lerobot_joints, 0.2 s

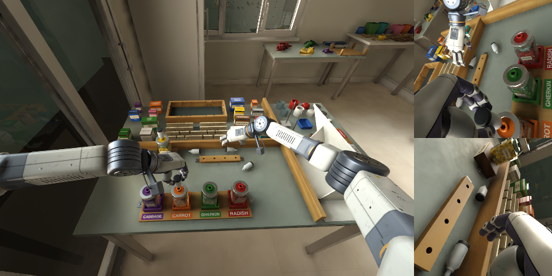R joints 61 30 -75 57 102 -41 -86, 696 -156 71, 41 -2 -91, 8 100 1, 74, tips 15 2 124, 24 92 125, 6 92 125, -10 40 66, -21 39 60. L joints 76 53 -94 129 53 -52 36, 425 89 196, -1 0 -100, -64 77 0, 17, tips 14 -31 124, 24 -64 125, 6 -63 124, -10 -43 56, -22 -42 51. Torso joints 866. Base. Camera 131 -3 699, 70 -3 -72, -4 -100 0
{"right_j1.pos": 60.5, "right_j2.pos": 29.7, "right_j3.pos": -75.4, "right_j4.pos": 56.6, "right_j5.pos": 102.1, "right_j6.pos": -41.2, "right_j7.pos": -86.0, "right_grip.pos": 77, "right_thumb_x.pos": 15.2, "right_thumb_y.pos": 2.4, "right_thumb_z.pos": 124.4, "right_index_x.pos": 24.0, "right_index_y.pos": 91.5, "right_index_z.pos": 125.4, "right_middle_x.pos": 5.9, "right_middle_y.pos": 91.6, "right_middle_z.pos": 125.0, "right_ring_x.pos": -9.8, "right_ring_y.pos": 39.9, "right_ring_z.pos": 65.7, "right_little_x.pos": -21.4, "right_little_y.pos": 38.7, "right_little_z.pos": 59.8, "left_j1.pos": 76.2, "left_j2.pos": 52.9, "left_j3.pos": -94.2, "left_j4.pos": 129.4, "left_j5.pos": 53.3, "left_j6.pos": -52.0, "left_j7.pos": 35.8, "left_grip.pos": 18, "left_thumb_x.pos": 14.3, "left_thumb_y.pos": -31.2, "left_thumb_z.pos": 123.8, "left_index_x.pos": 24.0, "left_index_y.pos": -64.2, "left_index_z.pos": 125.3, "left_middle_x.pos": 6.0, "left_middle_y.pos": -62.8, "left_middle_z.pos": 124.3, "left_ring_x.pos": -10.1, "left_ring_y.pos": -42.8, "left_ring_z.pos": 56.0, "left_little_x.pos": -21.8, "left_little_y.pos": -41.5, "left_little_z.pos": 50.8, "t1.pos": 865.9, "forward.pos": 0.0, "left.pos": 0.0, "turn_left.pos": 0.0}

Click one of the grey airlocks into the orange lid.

{"right_j1.pos": 60.6, "right_j2.pos": 29.8, "right_j3.pos": -75.4, "right_j4.pos": 56.8, "right_j5.pos": 102.1, "right_j6.pos": -41.1, "right_j7.pos": -85.9, "right_grip.pos": 77, "right_thumb_x.pos": 15.1, "right_thumb_y.pos": 2.7, "right_thumb_z.pos": 124.4, "right_index_x.pos": 24.0, "right_index_y.pos": 91.4, "right_index_z.pos": 125.4, "right_middle_x.pos": 5.8, "right_middle_y.pos": 91.7, "right_middle_z.pos": 124.9, "right_ring_x.pos": -9.9, "right_ring_y.pos": 40.0, "right_ring_z.pos": 65.3, "right_little_x.pos": -21.2, "right_little_y.pos": 38.7, "right_little_z.pos": 59.9, "left_j1.pos": 75.3, "left_j2.pos": 53.8, "left_j3.pos": -94.2, "left_j4.pos": 129.4, "left_j5.pos": 52.4, "left_j6.pos": -50.2, "left_j7.pos": 35.5, "left_grip.pos": 3, "left_thumb_x.pos": 15.8, "left_thumb_y.pos": -45.1, "left_thumb_z.pos": 119.8, "left_index_x.pos": 22.6, "left_index_y.pos": -55.9, "left_index_z.pos": 123.0, "left_middle_x.pos": 6.3, "left_middle_y.pos": -57.0, "left_middle_z.pos": 122.2, "left_ring_x.pos": -10.2, "left_ring_y.pos": -43.1, "left_ring_z.pos": 55.9, "left_little_x.pos": -21.4, "left_little_y.pos": -41.5, "left_little_z.pos": 50.7, "t1.pos": 865.9, "forward.pos": 0.0, "left.pos": 0.1, "turn_left.pos": 0.0}
